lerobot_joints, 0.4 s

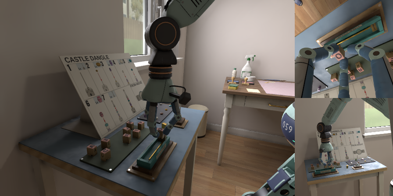R joints -15 41 89 -2 43 6, 523 145 73, 0 1 -100, 98 17 0, 21, tips 0 -20 146, 14 8 145, -18 10 146. Torso joints 283. Camera 513 582 296, 10 -95 -28, -99 -10 1
{"j1.pos": -14.8, "j2.pos": 40.8, "j3.pos": 89.2, "j4.pos": -2.0, "j5.pos": 43.0, "j6.pos": 6.1, "grip.pos": 15, "thumb_x.pos": 0.0, "thumb_y.pos": -19.5, "thumb_z.pos": 146.1, "index_x.pos": 14.0, "index_y.pos": 8.2, "index_z.pos": 145.3, "middle_x.pos": -17.5, "middle_y.pos": 10.3, "middle_z.pos": 145.9, "t1.pos": 283.0}

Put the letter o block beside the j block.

{"j1.pos": -14.5, "j2.pos": 41.6, "j3.pos": 89.5, "j4.pos": -1.9, "j5.pos": 41.9, "j6.pos": 5.7, "grip.pos": 4, "thumb_x.pos": 0.0, "thumb_y.pos": -16.8, "thumb_z.pos": 145.2, "index_x.pos": 14.3, "index_y.pos": 8.4, "index_z.pos": 145.1, "middle_x.pos": -15.0, "middle_y.pos": 6.8, "middle_z.pos": 144.6, "t1.pos": 283.0}
